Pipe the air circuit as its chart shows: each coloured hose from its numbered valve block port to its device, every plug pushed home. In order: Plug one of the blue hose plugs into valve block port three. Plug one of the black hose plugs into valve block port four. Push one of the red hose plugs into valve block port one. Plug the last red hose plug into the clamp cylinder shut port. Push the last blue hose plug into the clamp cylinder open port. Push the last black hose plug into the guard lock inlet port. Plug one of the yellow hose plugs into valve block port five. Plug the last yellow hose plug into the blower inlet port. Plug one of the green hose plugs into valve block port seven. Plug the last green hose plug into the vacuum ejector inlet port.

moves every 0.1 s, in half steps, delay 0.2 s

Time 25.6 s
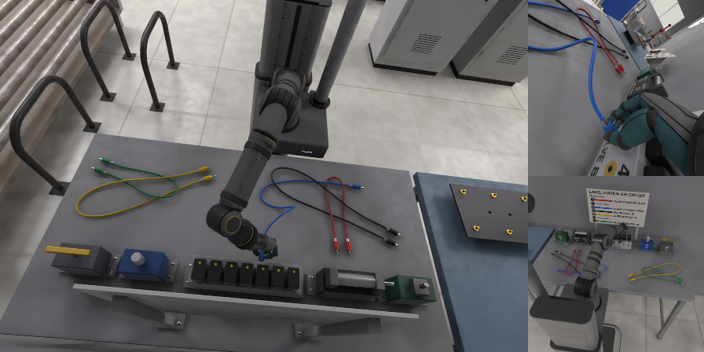C558 R521692304499599485600500495010t512528604i519550605m505550605e524624378

R498500495i498485494
R497500492
R498500490
R495502487
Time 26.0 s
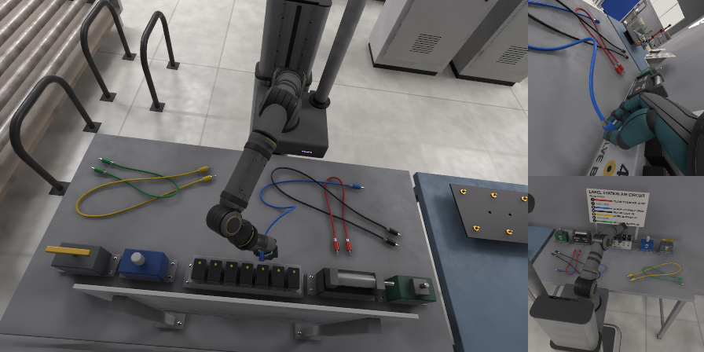C558 R521692303499599485600500495010t513528604i519550605m504550605e524625378

R494502484
R492504483
R490504483
R487504484t501525488
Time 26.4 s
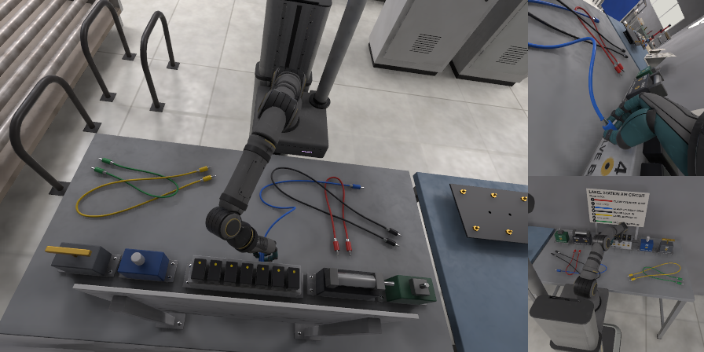C558 R521692302499599485600500495010t513528604i519551606m504550605e523628377

R487504486
hold
R491502490t501523490m501485493
R494502489
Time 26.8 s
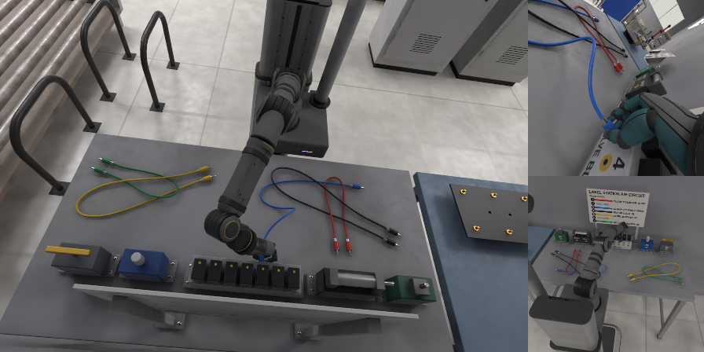C558 R520693301500599485600500496009t513530603i520552606m504552605e523630376

R497502488
Rt500522490i497483493m497484492
R494504489
hold
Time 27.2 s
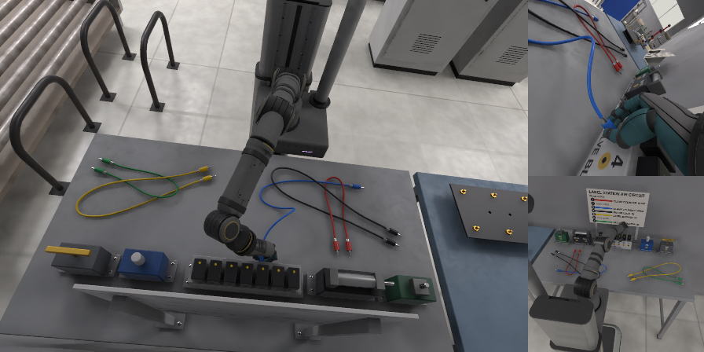C558 R520692300499599485600500495010t515530603i520552606m506552605e523631376

hold
Rt502524488m502486493
hold
hold
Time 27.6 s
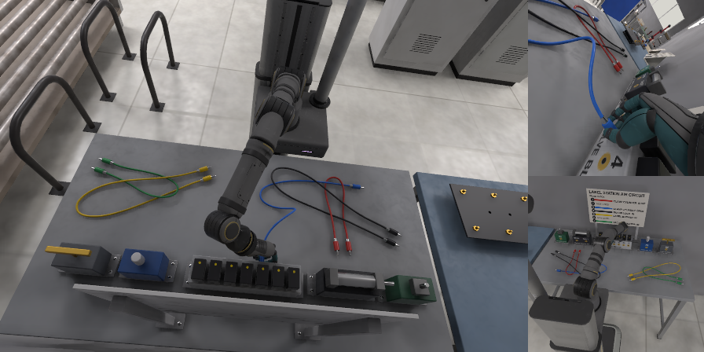C558 R520692300499599485600500496009t515530603i519552606m503552605e522631375

hold
R495502496
R497502501
R498500504
R499500506
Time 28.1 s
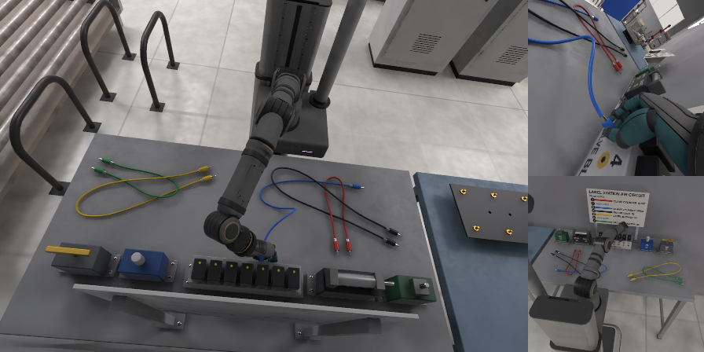C558 R520692300499599485600500495009t516530603i520552606m505552605e523631376

R499500506
hold
hold
hold
